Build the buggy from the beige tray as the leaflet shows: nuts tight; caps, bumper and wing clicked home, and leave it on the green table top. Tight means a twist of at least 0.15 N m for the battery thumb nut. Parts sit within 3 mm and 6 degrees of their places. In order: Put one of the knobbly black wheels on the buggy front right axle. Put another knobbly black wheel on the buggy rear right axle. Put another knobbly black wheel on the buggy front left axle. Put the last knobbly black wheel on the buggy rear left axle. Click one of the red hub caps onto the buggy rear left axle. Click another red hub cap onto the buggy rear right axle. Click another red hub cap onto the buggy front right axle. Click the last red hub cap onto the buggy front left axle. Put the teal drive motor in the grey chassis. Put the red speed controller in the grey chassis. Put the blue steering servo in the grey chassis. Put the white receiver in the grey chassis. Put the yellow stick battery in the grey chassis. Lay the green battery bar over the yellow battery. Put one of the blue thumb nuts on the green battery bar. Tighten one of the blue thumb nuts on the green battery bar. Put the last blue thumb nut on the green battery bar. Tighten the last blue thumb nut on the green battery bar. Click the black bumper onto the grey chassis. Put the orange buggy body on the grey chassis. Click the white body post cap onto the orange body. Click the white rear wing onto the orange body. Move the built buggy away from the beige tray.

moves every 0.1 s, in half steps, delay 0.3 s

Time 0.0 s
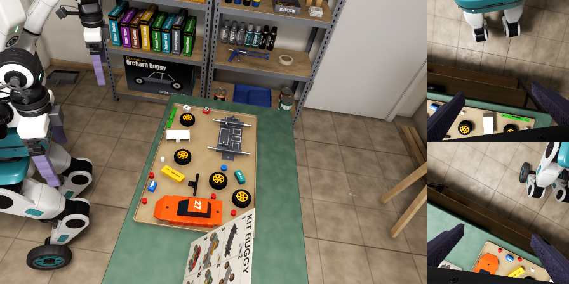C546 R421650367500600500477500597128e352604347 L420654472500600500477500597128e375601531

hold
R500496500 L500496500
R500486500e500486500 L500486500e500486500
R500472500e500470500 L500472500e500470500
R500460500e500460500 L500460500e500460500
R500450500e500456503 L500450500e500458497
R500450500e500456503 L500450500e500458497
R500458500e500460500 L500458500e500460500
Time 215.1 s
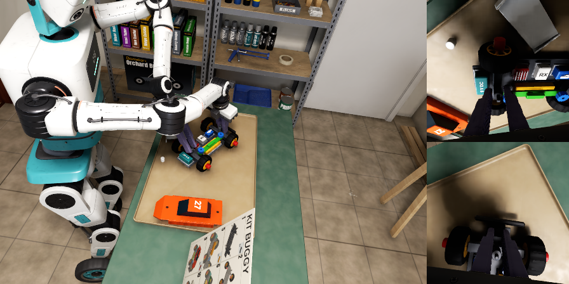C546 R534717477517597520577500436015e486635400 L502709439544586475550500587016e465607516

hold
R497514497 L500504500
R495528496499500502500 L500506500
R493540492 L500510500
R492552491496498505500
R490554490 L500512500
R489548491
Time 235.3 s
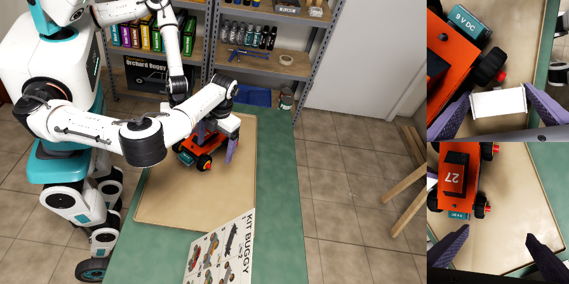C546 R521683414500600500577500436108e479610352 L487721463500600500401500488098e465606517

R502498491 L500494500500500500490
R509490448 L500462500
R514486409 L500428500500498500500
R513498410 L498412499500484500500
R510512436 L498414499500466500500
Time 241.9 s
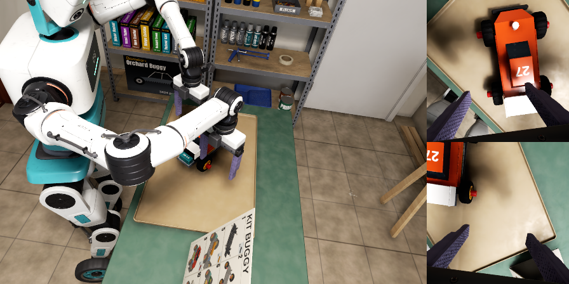C546 R524685402500600500577500436108e476612345 L497689463500600500577500436104e458594525

R482518619 L472496618
R482518619 L472496618
R482518619500502500500 L471494616e429522589
R481520613 L472496611e429532582
R486528591 L479510591e444542563
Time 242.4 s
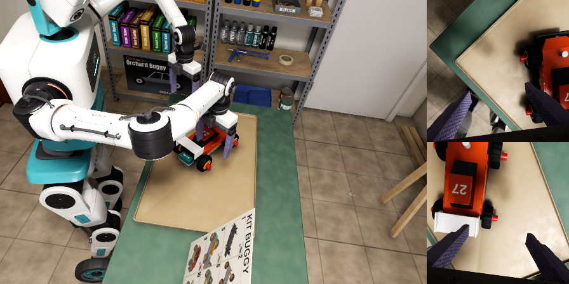C546 R519689429500600500577500436108e485612366 L488687495500600500577500436104e441594552

R491532562 L487522561e465540541
R495522529 L495516529
R499506507 L498504509
hold
hold
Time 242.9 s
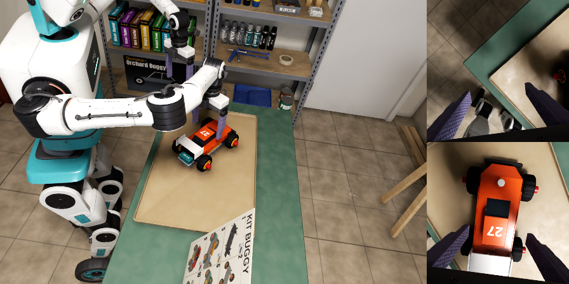C546 R515695453500600499576500435108e488615384 L483689518500600499577500436104e428602566

R502532501
R502562501
R500570500
R500564500
R500562500
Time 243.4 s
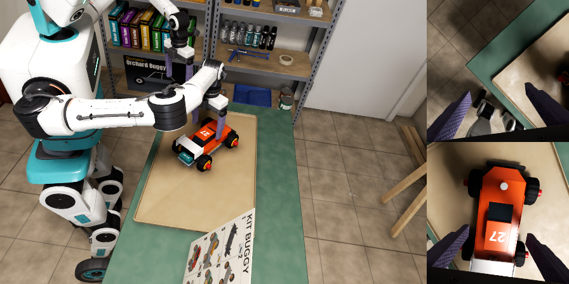C546 R515701454500600500576500435108e488619386 L482690520500600500577500436104e428603567

R500556500
R500548500
R500538500501500498460
R500520500501498498460
R500506500500500500460
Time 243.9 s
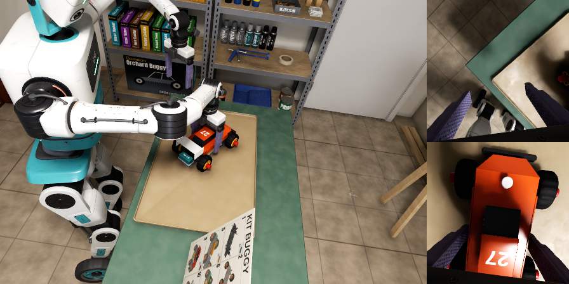C546 R515716454500600500576500435108e488627387 L482690520500600500577500436104e428603567

R502500501500500500460
R500496497500500500490
R495482483500498500490 L499502502500498500500
R490468464500496500490e500470459 L497500503e499502502
R482470437500492500500e495466432 Le497502503
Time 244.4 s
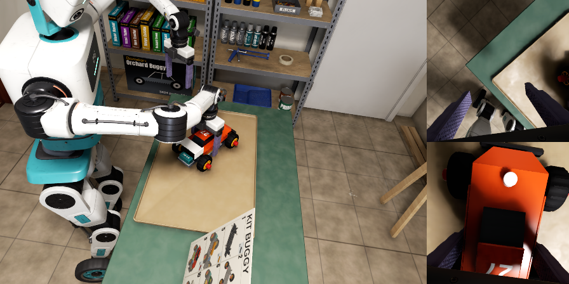C546 R515721454500600500576500436099e488630388 L482690520500600500577500436104e428603567

R472480411500488500500e490474407
R468490400499488502500e484482405
R469492401499488502500e477488407
R468494400499486502500e470488409
R468494400500486500500e463488412
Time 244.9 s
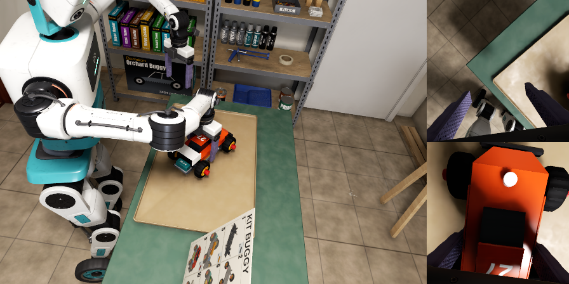C546 R511717440501600500580500441099e488624373 L482690520500600500577500437104e427603567

R468496400499488502500e456492411
R469494398499488502500e450494416
R469496398499488502500e441496417
R468496400499488502500e433500418
R468494400499488502500e426502423
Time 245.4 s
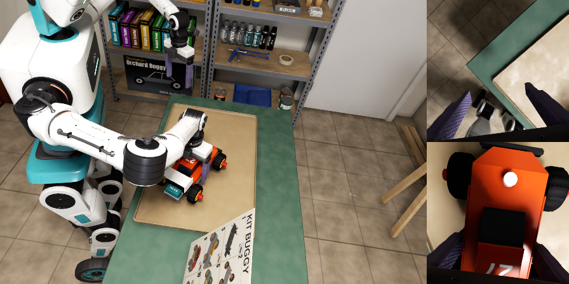C546 R503716412500600501587500451099e478621346 L482690520500600500577500437104e427603567

R468494400498488499500
R469494401498488499500
R468496400499488502500
R469496398499488502500
R469496401499488502500
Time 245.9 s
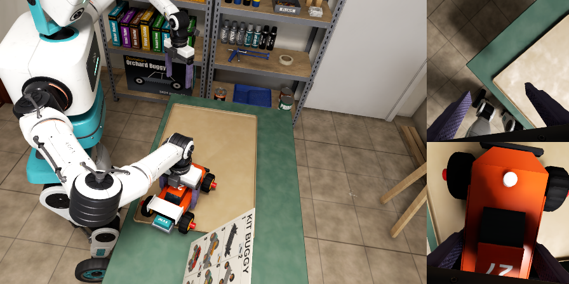C546 R494716384501600501593500463099e458622323 L482690520500600500577500437104e427603567

R469494401497488500500
R471494399498488499500
R468496400498488499500e402528485
R468496400497488500500e413532494
R471500408499488502500
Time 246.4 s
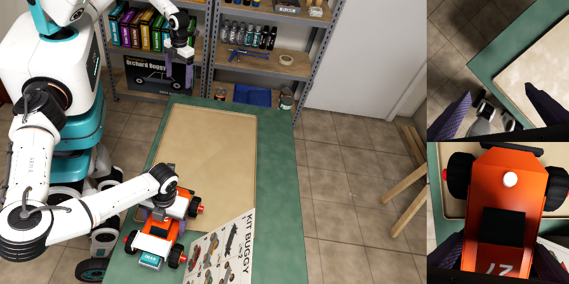C546 R485716353500600501597500476099e425629308 L482690520500600500577500437104e427603567

R474508417499488502500
R482524442497492500500
R493536471498496499500
R499524492
hold
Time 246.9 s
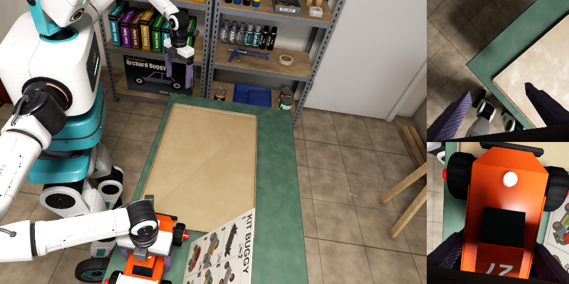C546 R478717330500600501599501487099e408634307 L482690520500600500577500437104e427603567

hold
hold
R500502500500500500513
hold
hold
hold
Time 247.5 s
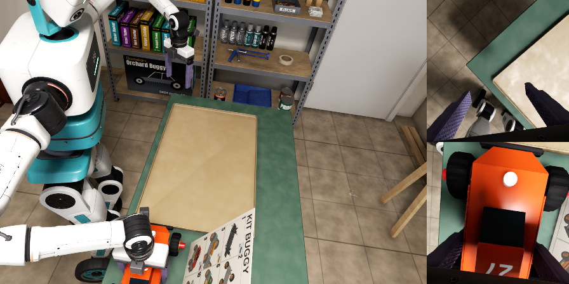C546 R477722326500600500599500489099e407634307 L482690520500600500577500437104e427603567

hold
hold
R499480502
R500446500
R502414501e483508502
R500396500e490510502
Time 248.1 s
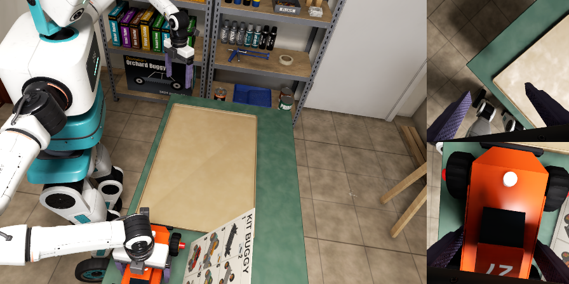C546 R477723326500600500599500489112e407634307 L482690520500600500577500437104e427603567

R500386500e499510502
R500384500e513502500
R500406500e517496498
R500446500e514496498
R500476500
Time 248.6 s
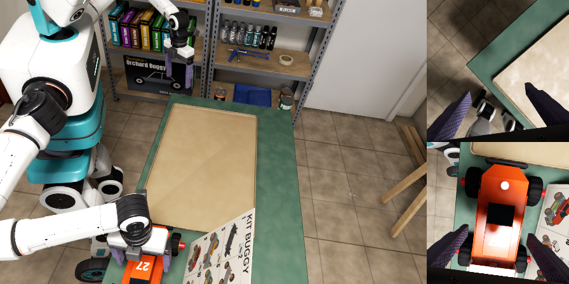C546 R477699326501600500599499489112e404636307 L482690520500600500577500437104e427603567

hold
hold
hold
hold
hold
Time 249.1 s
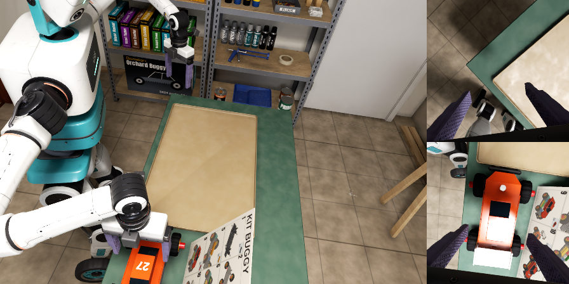C546 R477685326500600501599500489112e406635307 L482690520500600500577500437104e427603567

hold
hold
hold
hold
hold
